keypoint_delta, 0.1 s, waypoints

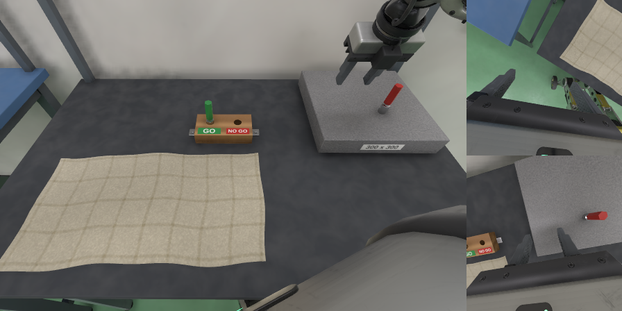R 268 284 439, 0 95 31, 100 0 0, 51. L -489 225 16, -5 98 17, 95 0 31, 110. Base. Head -24 52. Camera 452, 0 79 62, 100 0 0

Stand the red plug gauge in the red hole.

R551495499504500504504500496 L500500500 B500500500 E500499
